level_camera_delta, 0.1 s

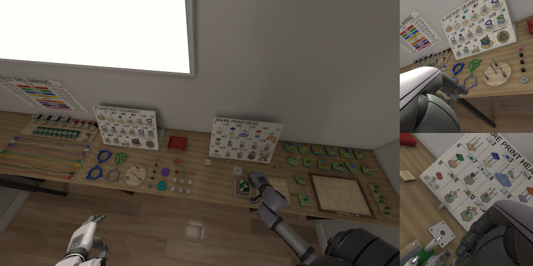R 292 845 200, 3 99 10, -15 -10 98, 1, tips 15 39 124, 21 53 125, 5 56 125, -12 43 55, -28 40 51. L -380 690 -34, 0 100 0, 47 0 -88, 96, tips 15 12 123, 26 -105 124, 5 -106 125, -16 -106 122, -40 -102 103. Base. Head -28 58. Camera 961, 0 85 53, 100 0 0

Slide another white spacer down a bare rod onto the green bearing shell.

R500509500500500500499t500510496i500497499m500493497r500500500l500500500 L500500500
